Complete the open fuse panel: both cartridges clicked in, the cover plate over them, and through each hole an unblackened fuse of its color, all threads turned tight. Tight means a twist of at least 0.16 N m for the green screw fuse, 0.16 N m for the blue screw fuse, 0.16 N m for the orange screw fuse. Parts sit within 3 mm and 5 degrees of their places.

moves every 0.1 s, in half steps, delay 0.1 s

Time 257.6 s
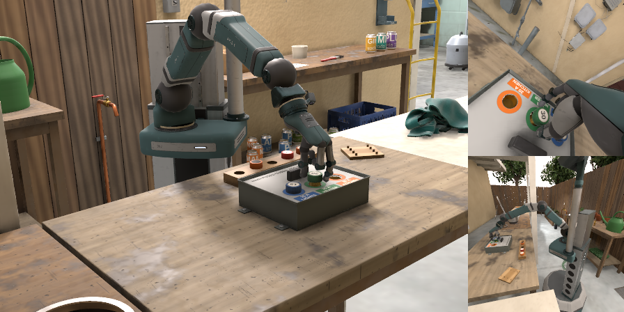C518 R539610545499600499553500415019t501522625i530568626m507544570e478533641

Rt507513499i494488497
Rt509512499i493488497
Rt510507500i494491498
R498500499t510507499i493492497
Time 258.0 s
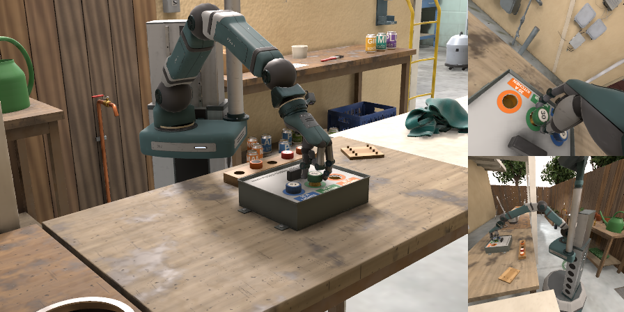C518 R539610545499600499553500415007t500530625i531561626m507544570e478533641

Rt511507499
Rt512507498i492492496
Rt513508498i492491497
Rt513509498i492491497
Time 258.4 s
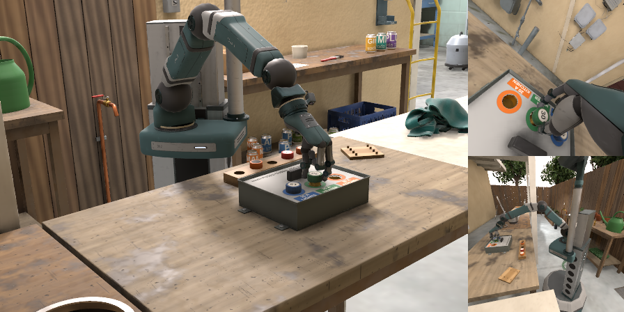C518 R539610545499600499553500415012t504527625i527563626m507544570e478533641

Rt512511497i493490497
R499500502t510512497i495489497
Rt508513497
Rt503498500i497502500
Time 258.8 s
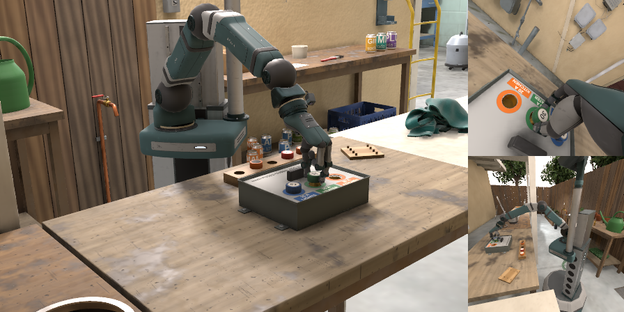C518 R539610545499600499553500415017t514524625i517567626m507544570e478533641

Rt502495500i499505500
Rt499495500i500504500
Rt492497500i507502500
R498500499t485502500i514497500
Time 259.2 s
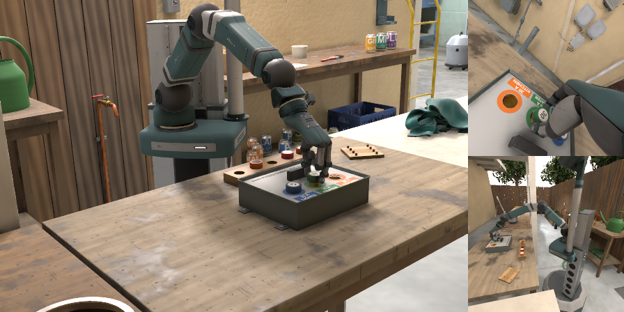C518 R539610545499600499553500415023t516520625i515571626m507544570e478533641

Rt482507500i517494500
Rt487509499i512492499
Rt496510499i503491499
Rt505512499i496488498
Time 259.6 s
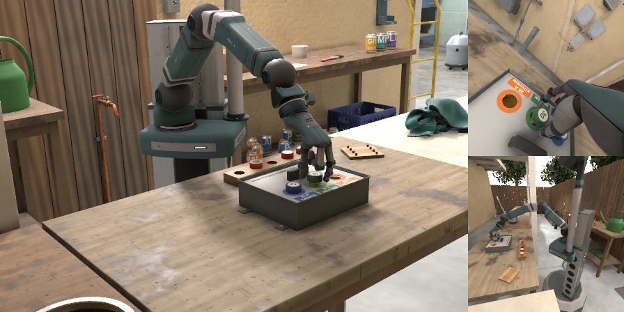C518 R539610545499600499553500415016t499524625i532566626m507544570e478533641

Rt509513499i493487497
Rt510507500i494490497
Rt510507500i494491497
Rt511506499i493491497
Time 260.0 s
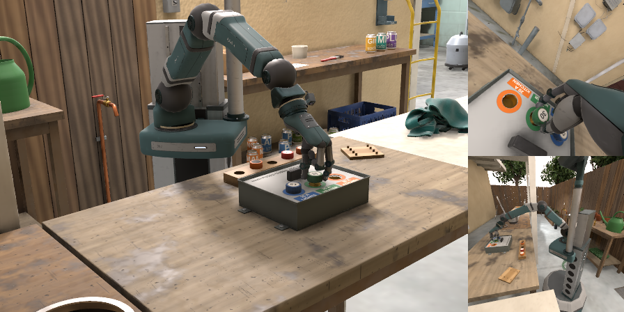C518 R539610545499600499553500415007t500531625i531561626m507544570e478533641

Rt512507499i492492497
Rt513507498i492491496
Rt513508497i491491496
Rt513510497i492490496
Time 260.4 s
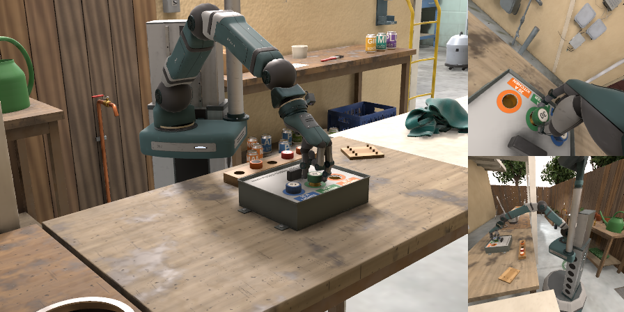C518 R539610545499600499553500415013t505527625i525565626m507544570e478533641

Rt512511497i494489497
Rt510512497i497488497
Rt505499500i498501500
Rt503496500i499503500
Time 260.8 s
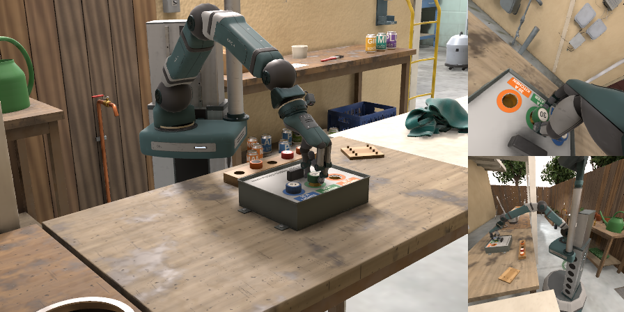C518 R539610544499600499553500415017t515524625i516567626m507544570e478533641

Rt501495500i499504500
Rt496497500i504502500
R500500500t488500500i511499500
Rt482505500i516495500
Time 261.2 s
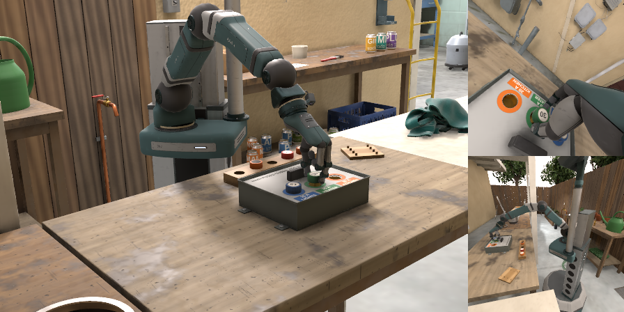C518 R539610545499600499553500415023t516520625i515571626m507544570e478533641

Rt484507500i515493500
Rt492509500i507492499
Rt502511500i499489499
Rt508513499i493487497
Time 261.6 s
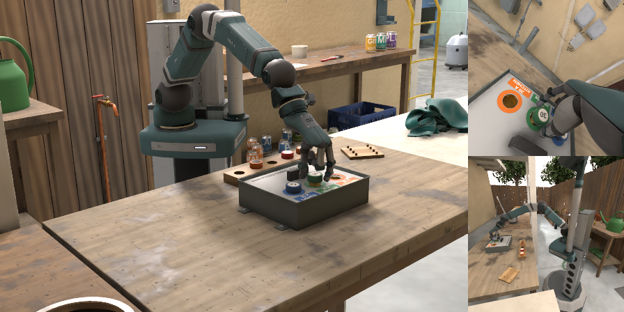C518 R539610545499600499553500415014t498525625i533564626m507544570e478533641

Rt511509500
hold
Rt510506499i494492497
Rt511506499i493492497
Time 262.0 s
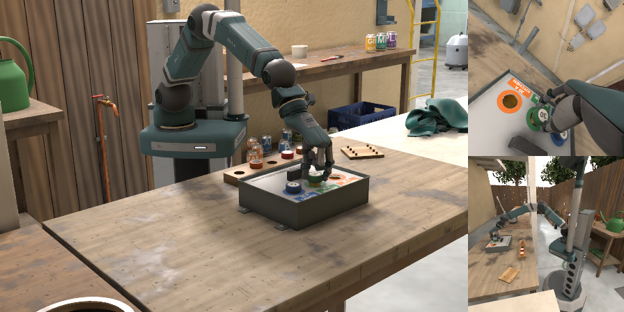C518 R539610545499600499553500415007t501530625i530561626m507544570e478533641

Rt512507498i492492496
Rt513508498i492491497
Rt513509497i492490496
Rt512511497i493489497
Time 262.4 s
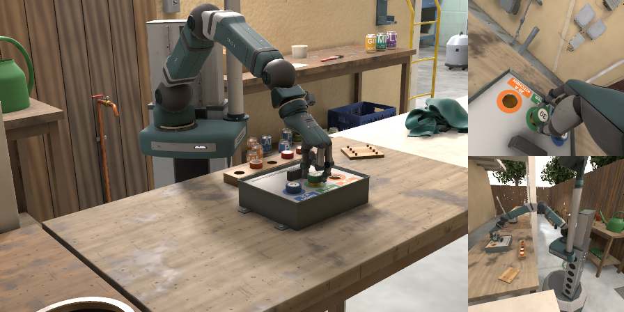C518 R539610545499600499553500415014t507526625i524565626m507544570e478533641

Rt510512497i495488497
Rt505500500i496500500
Rt503497500i498503500
Rt502495500i499504500
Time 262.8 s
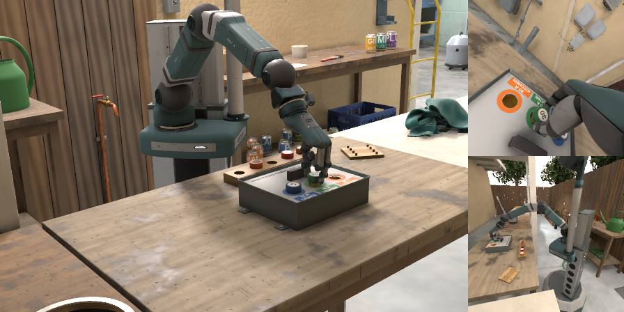C518 R539610545499600499553500415017t515524625i515568626m507544570e478533641

Rt499496499i502503499
Rt491499500i509501500
Rt484503500i515497500
Rt482507500i516493500
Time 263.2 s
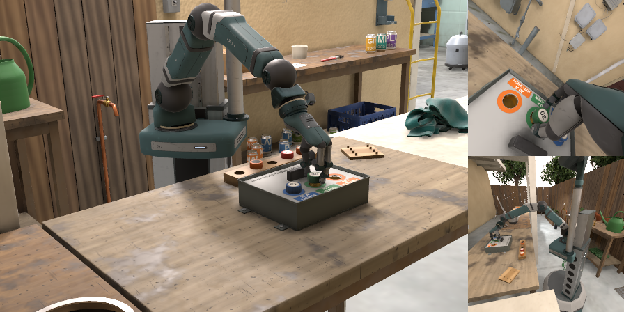C518 R539610545499600499553500415023t512519625i520571626m507544570e478533641

Rt488509500i510492500
Rt498511500i502490499
Rt507513499i495488497
Rt510513499i493487497
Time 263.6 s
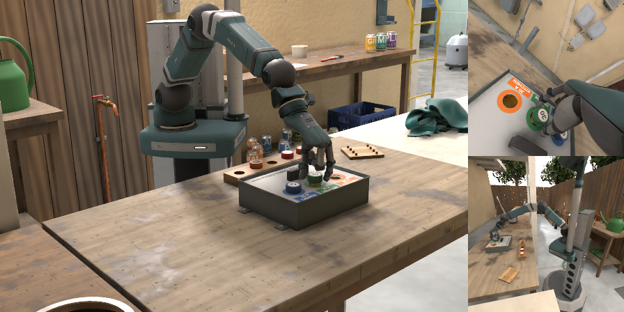C518 R539610545499600499553500415011t497528625i532563626m507544570e478533641

Rt510507499i494491497
Rt510506499i493491497
Rt511506499i493492497
Rt512507499i492492497
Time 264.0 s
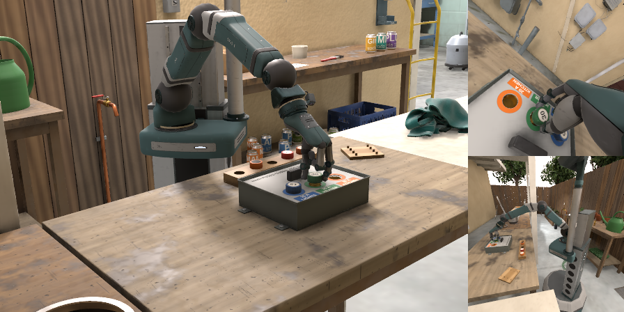C518 R539610545499600499553500415008t501529625i530562626m507544570e478533641

R497500500t513508498i492492496
Rt513509498i492491497
Rt513510497i493489496
Rt511512497i495488497
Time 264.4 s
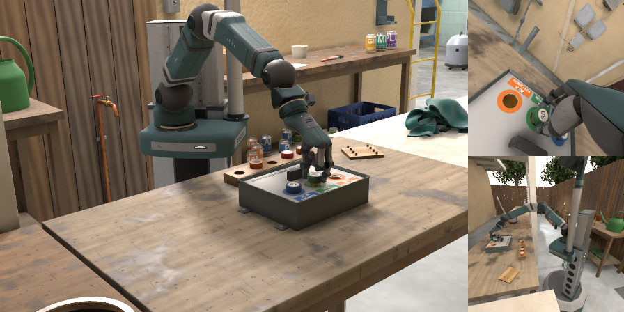C518 R539610545499600499553500415016t509525625i520566626m507544570e478533641

Rt509512497
Rt504499500i498501500
Rt502495500i499504500
Rt500495500i500504500
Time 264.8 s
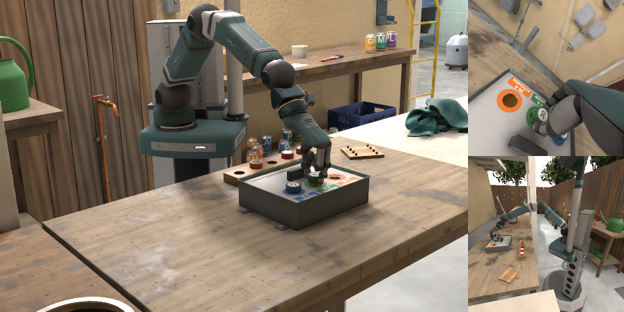C518 R539610544499600499553500415018t516523625i515568626m507544570e478533641

Rt494497500i505502500
Rt487501500i513499500
Rt483506500i517494500
R500500500t486509500i514492500
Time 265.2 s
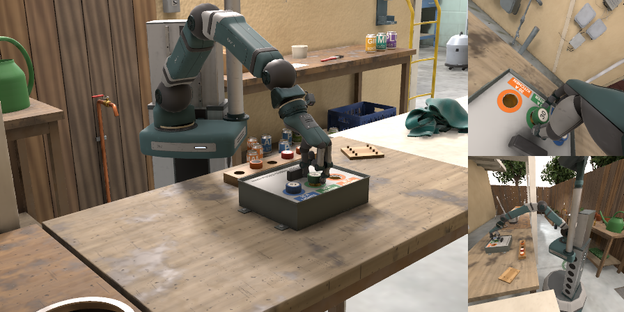C518 R539610545499600499553500415023t511519625i520571626m507544570e478533641

Rt494510500i505491499
Rt503512499i497489498
Rt509513499i493487497
Rt510508499i493490497
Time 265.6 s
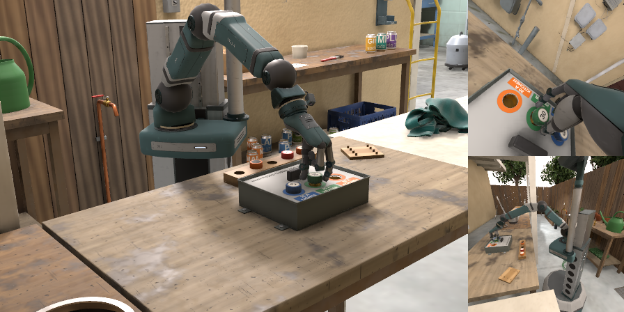C518 R539610545499600499553500415008t499529625i532562626m507544570e478533641

hold
Rt510505499i494492497
Rt510505499i493492497
Rt512506498i492492496
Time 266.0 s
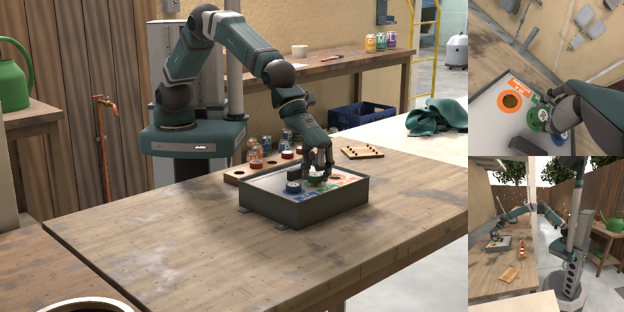C518 R539610545499600499553500415008t502530625i529562626m507544570e478533641

Rt512507498i491491497
Rt512509497i492490496
Rt511510497i494489497
Rt510512497
